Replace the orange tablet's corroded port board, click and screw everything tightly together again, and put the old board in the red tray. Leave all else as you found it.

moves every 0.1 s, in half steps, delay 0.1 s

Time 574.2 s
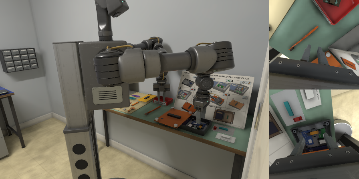C517 R588612456500600500437500423065e574519402 L542607518500600500600500493024e537513573

R572500496500496500500
R580500496500496500464
R572500496500496500500
R553500497
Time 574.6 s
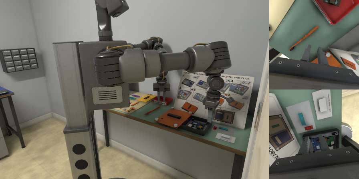C517 R604612455499600500439500421025e573520408 L542607518500600500600500493024e538513573

R529498498499498498500
hold
hold
hold
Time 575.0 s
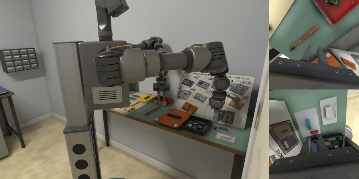C517 R608612455500600500440500420025e572521410 L542607518500600500600500493024e538513573

R500514500
R500530500
R498540501
R500538500
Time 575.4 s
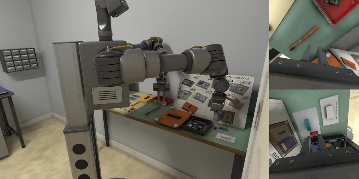C517 R608617455500600500440500420025e572524411 L542607518500600500600500493024e537513573

R499532498
R499524498
R498516501
R501510502
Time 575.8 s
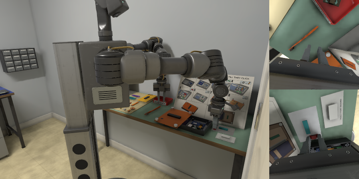C517 R607623455500600500440500420025e571528412 L542607518500600500600500493024e537513573

hold
hold
hold
R499498498500500500475
hold
